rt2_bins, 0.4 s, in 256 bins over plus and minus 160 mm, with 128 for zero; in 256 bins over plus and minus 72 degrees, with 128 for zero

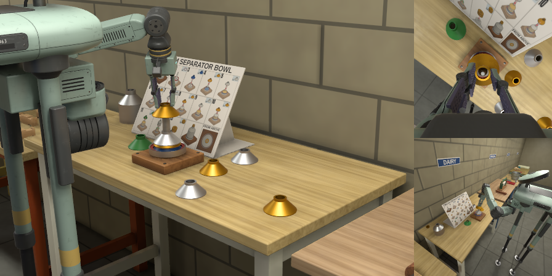R 584 159 200, 17 17 -97, 71 -70 0, 31. Base. Camera -405 -1318 645, 58 75 -31, 79 -62 -3

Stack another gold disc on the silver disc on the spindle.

0 128 128 97 128 128 128 213 128 128 128
